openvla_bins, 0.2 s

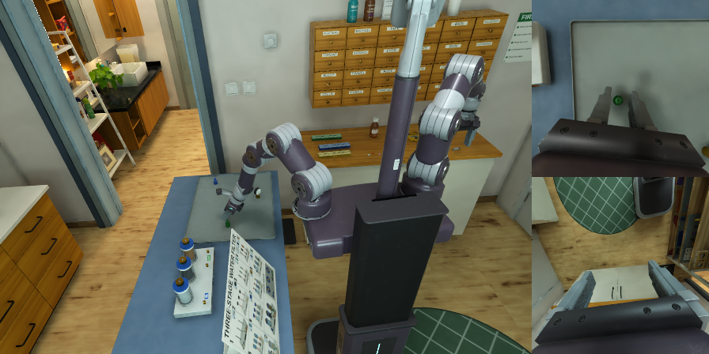R 758 -132 1262, 6 81 59, -99 11 -4, 94. L -195 183 1519, -46 64 61, 22 -58 78, 32. Base. Camera 1111, -6 -81 -59

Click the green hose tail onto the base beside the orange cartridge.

128 128 128 128 128 128 255 130 143 138 128 128 128 87 128 128 128
